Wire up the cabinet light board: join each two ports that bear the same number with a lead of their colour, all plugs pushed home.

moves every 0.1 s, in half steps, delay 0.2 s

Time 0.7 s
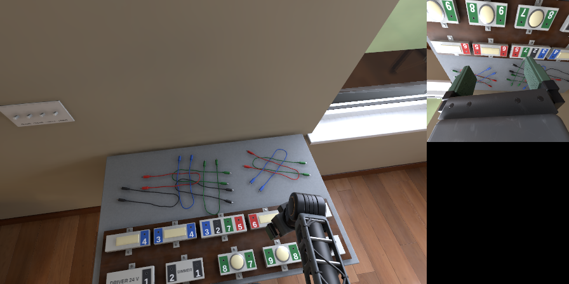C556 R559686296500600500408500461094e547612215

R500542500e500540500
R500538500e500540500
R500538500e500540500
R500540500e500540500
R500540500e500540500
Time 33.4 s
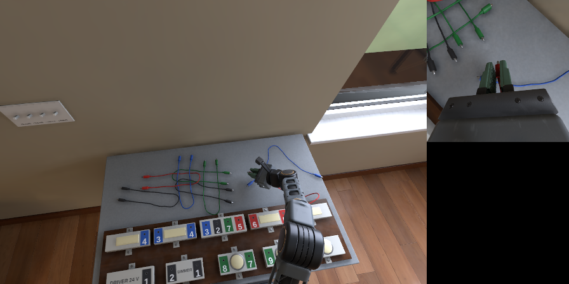C556 R548736364445571544539475589011e555652274

R496484434505454446500
R498484434505452448500
R498482436507452448500
R498482438509452450500
R498482438509450450500
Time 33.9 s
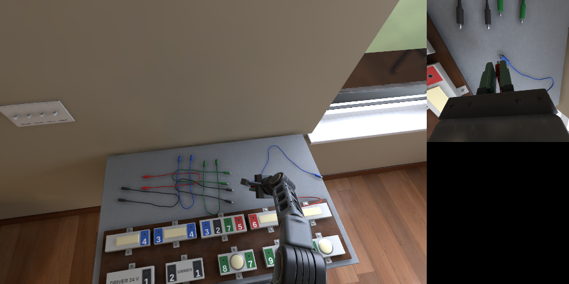C556 R547732347468589532489463592011e549643261

R498480438509450452500
R498480440509450454500
R498480442509448454500
R496480444511448456500
R495484446511450460500
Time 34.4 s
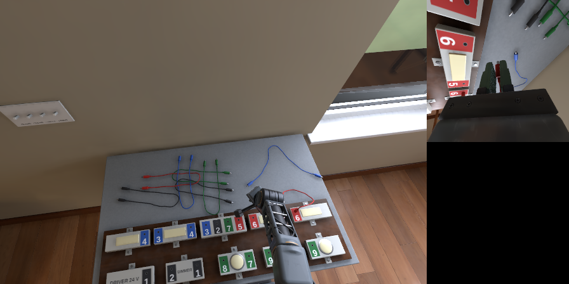C556 R547727330497594533434473570011e543637242

R497492454511456464500
R497506466509466472500
R497516478504478484500
R498520490502490492500
R500518496
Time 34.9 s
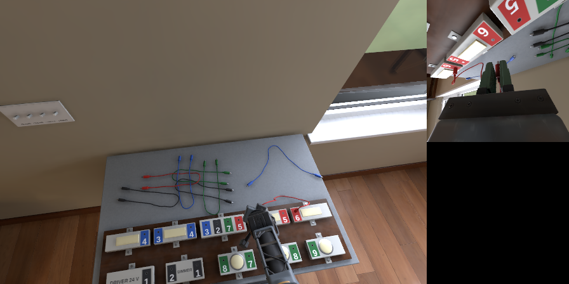C556 R546724317513588545406497533011e542636223

R500510500500500500500
hold
R500500500
hold
R500502500
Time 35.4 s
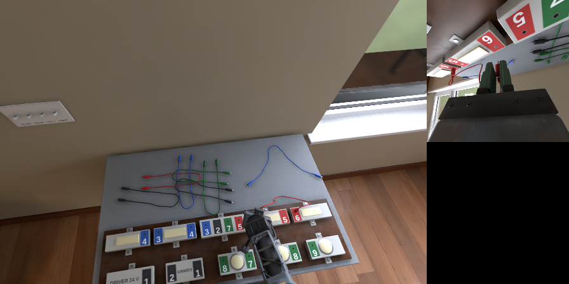C556 R545728316514587547404500529011e542636224

R502518500502500500500
R502532502
R502534502
R500528500
R500522498
R500518500
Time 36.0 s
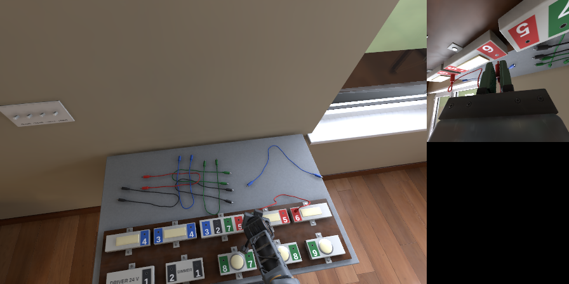C556 R546734316514587547404500529011e542635228

R500516500
R500516500
hold
R498508500
hold
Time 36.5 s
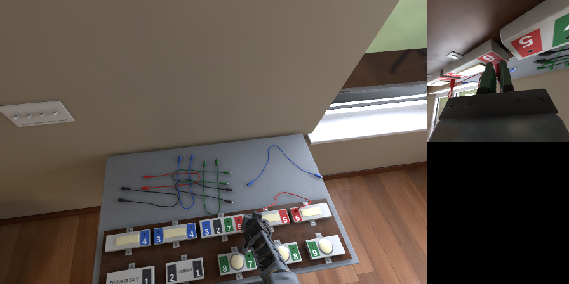C556 R546738316514587548404500529011e542636232

hold
R498512500498510500500
R498514500498522500500
R498516502498528500500
R498518500498524502500
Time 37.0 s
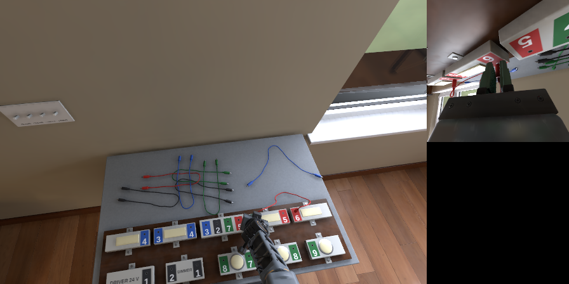C556 R546738316517586548406500534011e542636233

R500516500498504502500
R500516498498484502500
R502518498498474502500
R502518498496474500500
R502518498496484500500
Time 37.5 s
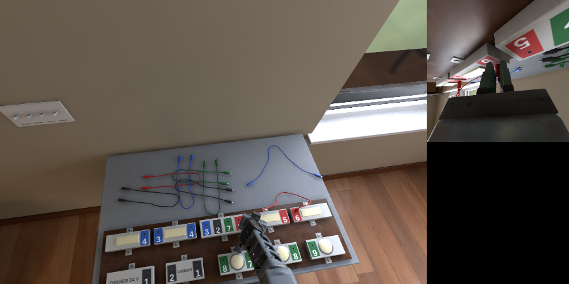C556 R545739316519586548408499538011e541636235

hold
hold
R500510498494500500510
R500504498
R500502498
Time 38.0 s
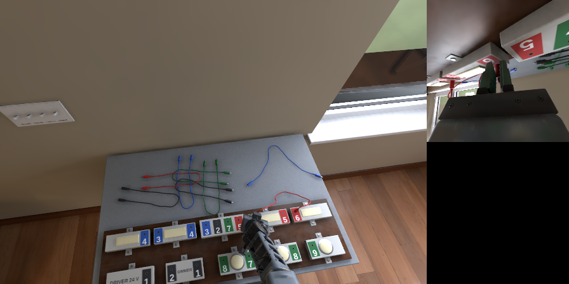C556 R546739316515585550404500529011e542636233

R500500498
R500494496
R498486496
R498472494
R498458494500502502500
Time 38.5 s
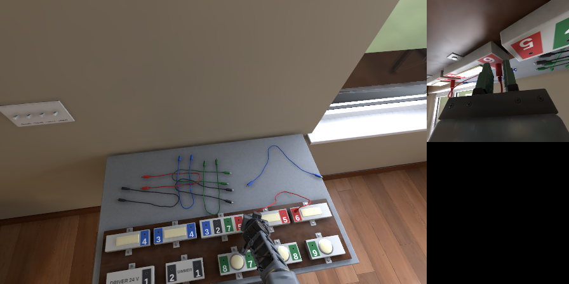C556 R546738316515587548404500529021e542636232

R502444498498510504500
R504434506496522510540
R505426522490536518500
R507424536483546526500
R509434552479550533500
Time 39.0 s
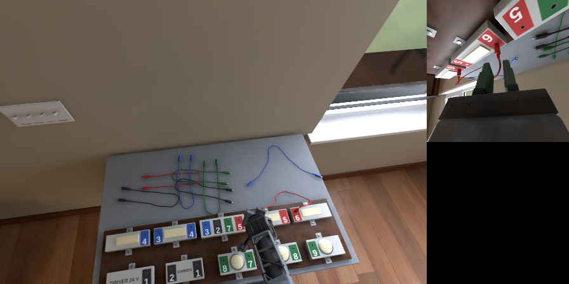C556 R546724316515589544409496540021e543636222

R508448562475548537500
R510464568473544537500
R510478572471538539500
R510496572469532543500
R508512572467528545500
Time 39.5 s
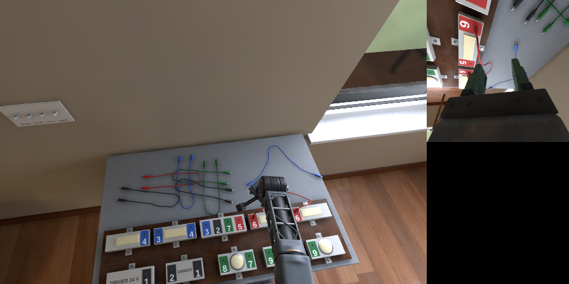C556 R548709331498598518439484578055e543636238

R508526568467524547500
R506536564467518547500
R504544558467512549500
R503550552469508551500
R503554542471504551500
